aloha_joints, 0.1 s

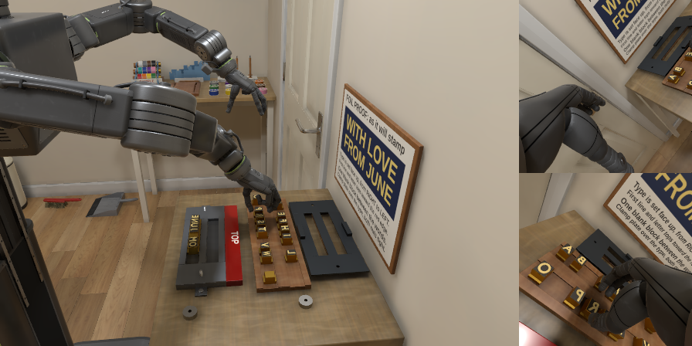R joints 85 16 -118 93 41 -62 102, 544 -14 56, 0 0 -100, 100 -2 0, 32, tips 13 17 104, 20 62 105, 5 61 105, -8 34 56, -18 33 50. L joints 113 66 -122 113 69 -45 42, 529 264 213, 0 0 -100, -97 26 0, 81, tips 13 10 103, 18 -89 104, 3 -90 105, -11 -90 102, -24 -88 86. Torso joints 857. Base. Camera 462 -766 555, 9 88 -47, 99 -11 0
[1.966, 1.145, -2.134, 1.979, 1.211, -0.791, 0.739, 1.00, 0.013, 0.010, 0.103, 0.018, -0.089, 0.104, 0.003, -0.090, 0.105, -0.011, -0.090, 0.102, -0.024, -0.088, 0.086, 1.490, 0.279, -2.063, 1.620, 0.713, -1.077, 1.776, 0.40, 0.013, 0.017, 0.104, 0.020, 0.062, 0.105, 0.005, 0.061, 0.105, -0.008, 0.034, 0.056, -0.018, 0.033, 0.050, 0.857, 0.000, 0.000, 0.000]

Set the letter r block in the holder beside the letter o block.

[1.966, 1.144, -2.134, 1.979, 1.211, -0.791, 0.738, 1.00, 0.013, 0.010, 0.103, 0.018, -0.089, 0.104, 0.003, -0.090, 0.105, -0.011, -0.090, 0.102, -0.024, -0.088, 0.086, 1.472, 0.273, -2.069, 1.605, 0.696, -1.070, 1.784, 0.33, 0.013, 0.022, 0.104, 0.020, 0.058, 0.105, 0.005, 0.057, 0.105, -0.008, 0.034, 0.055, -0.018, 0.033, 0.049, 0.857, 0.000, 0.000, 0.000]
